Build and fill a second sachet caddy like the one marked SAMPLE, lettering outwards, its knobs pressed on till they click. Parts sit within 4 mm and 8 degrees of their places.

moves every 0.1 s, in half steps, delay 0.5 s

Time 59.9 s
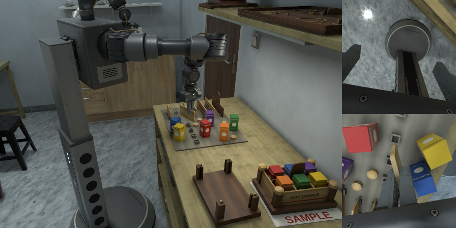C527 R518658549500600501423501437005e538561502 L428594635500600500561500421110e388498677

R532496380500472500500
R531498379500472500500
R532498380500472500500
R532498380498470499500
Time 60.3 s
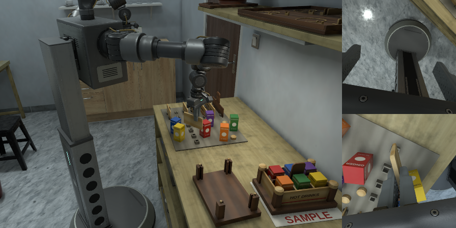C527 R525657525500600501436500423005e533559475 L428594635500600500561500421110e389498677

R532496382498470499500
R530496381500470500500
R531496379500472500500
R531498379501472498500
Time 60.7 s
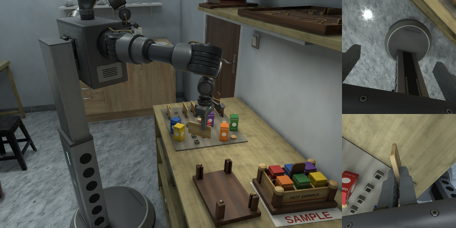C527 R531656502500600501452501412005e521560452 L427594635500600500561500421110e389498677

R531498379499472497500e447510463
R532498380498470499500e455510470
R532496380498470499500e467510478
R532496380498470499500
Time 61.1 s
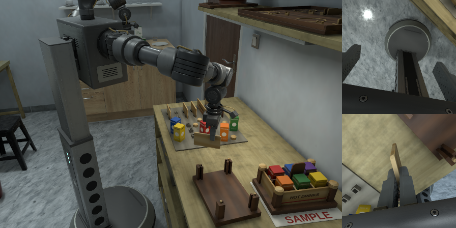C527 R538656479499600501470501405005e508561436 L428594635500600500561500421110e389498677

R532496380498470499500
R532498382498472499500
R532498382500472500500
R532498386499472497500
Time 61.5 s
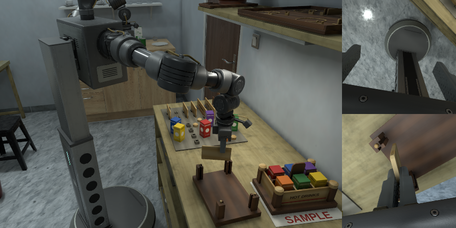C527 R544655456500600501489501401005e497562427 L427594634500600500561500421110e389498677

R529502402499476497500
R523514427498482499500
R514524454498488499500
R507526479498492499500
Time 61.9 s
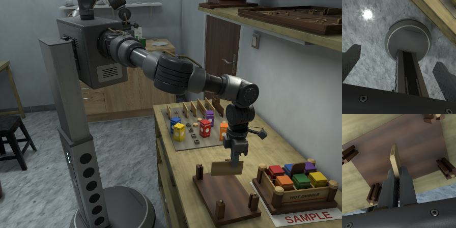C527 R550655432499600501508501400005e495562425 L427594635500600500561500421110e389498677

R502520494
R500510500
hold
hold
